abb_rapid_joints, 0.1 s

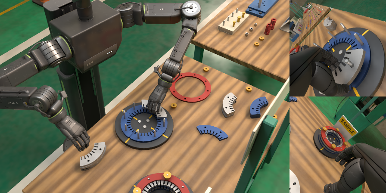R joints 140 88 -123 118 90 -68 14, 454 -358 237, 0 0 -100, 96 29 0, 54, tips 13 6 105, 18 72 105, 3 73 106, -11 73 102, -23 74 92. L joints 100 45 -119 118 98 -31 -20, 418 65 59, 0 0 -100, -12 99 0, 41, tips 12 -13 104, 17 -66 105, 4 -66 106, -11 -68 102, -23 -61 92. Torso joints 714. Base. Camera 1113 -652 1172, -50 47 -72, 69 72 -1
T_ROB_R: MoveAbsJ [139.7,88.1,-123.1,118.0,90.5,-67.7,14.1], vmax, fine, tool0;
T_ROB_R: g_MoveTo 53.8;
T_ROB_R: Set_thumb [12.7,6.0,104.5];
T_ROB_R: Set_index [17.9,72.2,105.5];
T_ROB_R: Set_middle [3.1,72.6,105.5];
T_ROB_R: Set_ring [-10.6,73.2,102.5];
T_ROB_R: Set_little [-23.3,74.4,91.8];
T_ROB_L: MoveAbsJ [100.0,45.0,-119.2,117.9,98.3,-31.1,-19.8], vmax, fine, tool0;
T_ROB_L: g_MoveTo 40.6;
T_ROB_L: Set_thumb [11.9,-13.0,104.4];
T_ROB_L: Set_index [17.4,-66.1,105.1];
T_ROB_L: Set_middle [3.6,-66.4,105.8];
T_ROB_L: Set_ring [-10.9,-67.6,101.8];
T_ROB_L: Set_little [-23.3,-61.4,91.7];
Set_torso [714.2];
Set_base [0.0,0.0,0.0];

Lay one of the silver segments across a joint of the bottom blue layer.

T_ROB_R: g_MoveTo 54.0;
T_ROB_R: Set_thumb [12.7,6.0,104.6];
T_ROB_R: Set_index [17.9,72.8,105.4];
T_ROB_R: Set_middle [3.1,72.7,105.5];
T_ROB_R: Set_ring [-10.6,73.4,102.5];
T_ROB_R: Set_little [-23.2,74.4,91.8];
T_ROB_L: MoveAbsJ [99.0,44.7,-119.4,117.3,97.7,-30.5,-20.1], vmax, fine, tool0;
T_ROB_L: g_MoveTo 26.0;
T_ROB_L: Set_thumb [13.3,-39.9,97.5];
T_ROB_L: Set_index [17.2,-50.2,102.0];
T_ROB_L: Set_middle [3.1,-56.5,103.0];
T_ROB_L: Set_ring [-10.9,-65.4,101.6];
T_ROB_L: Set_little [-23.3,-61.7,91.6];
Set_base [0.1,0.1,0.0];
